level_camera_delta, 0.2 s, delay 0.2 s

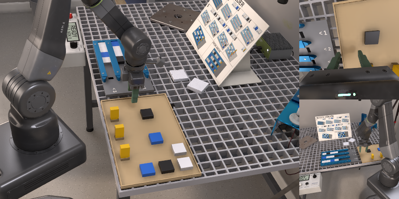R -7 852 1068, -3 100 9, 24 9 -97, 52. Camera 1771, 4 63 77, 100 -6 0

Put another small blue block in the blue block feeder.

R544503409494500498500
